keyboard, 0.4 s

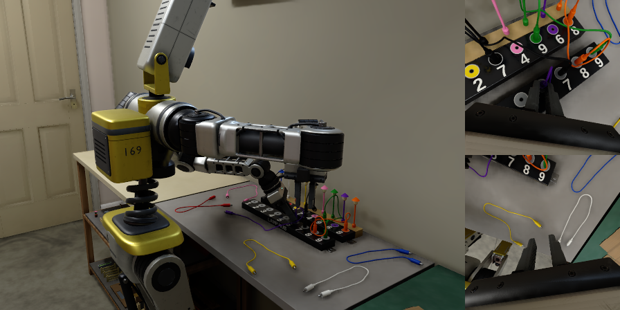R 199 447 1103, 0 100 0, 93 0 -36, 25. L 206 597 1349, 56 82 -11, -19 0 -98, 12. Base. Camera 643, 0 27 96, 100 1 0

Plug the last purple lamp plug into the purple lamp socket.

L> z14
